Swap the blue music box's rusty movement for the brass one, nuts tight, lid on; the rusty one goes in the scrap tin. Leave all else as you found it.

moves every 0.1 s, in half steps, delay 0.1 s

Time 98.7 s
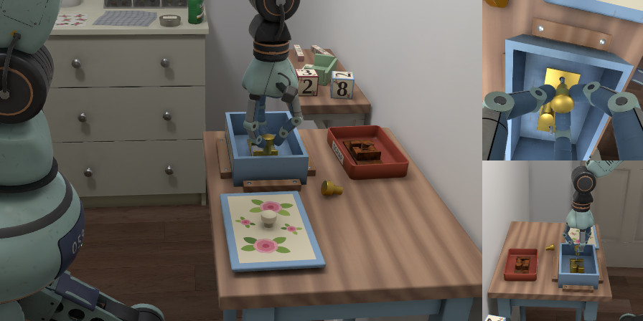C528 R515619493500600500403500523019t500483646i515508645m484510646e448502482

hold
R500502500t500519490i475487484
R500506500502500501500
R500510500
R500510500
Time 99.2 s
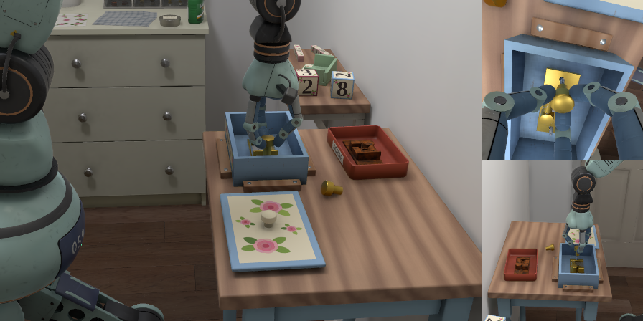C528 R515621493500600500403500523019t500483646i515508645m484510646e449502482

R500510500
R500510500
R500510500
R500510500
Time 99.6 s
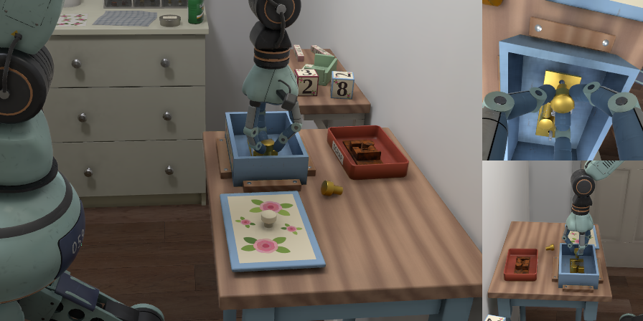C528 R515623493500600500403500523019t500483646i515508645m484510646e450503482

R500510500
R500510500
R500510500
R500510500
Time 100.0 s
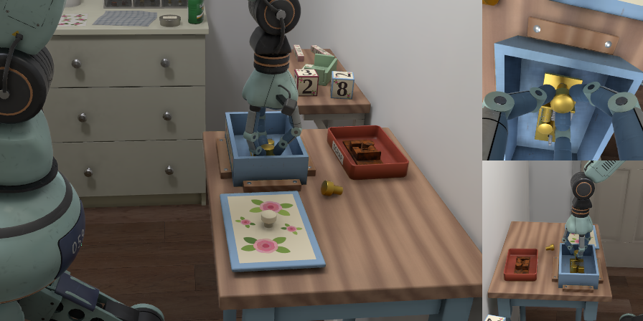C528 R515625493500600500403500523019t500483646i515508645m484510646e452504482

R500508500
R500500500
hold
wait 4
R499500502500546500500i474488483
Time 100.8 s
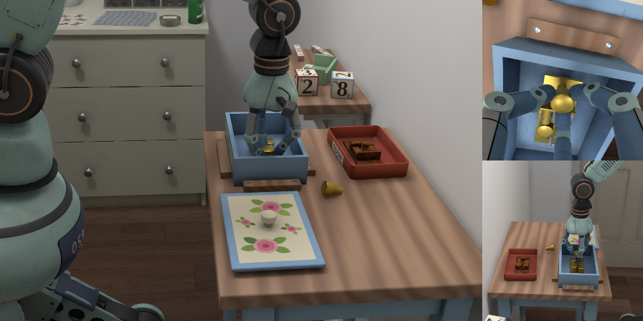C528 R515625493500600500403500523019t500483646i515508646m484510646e452504482

R499500502500592500500
R499500502501608498500
R500500500501612498500
R500500500500612500500
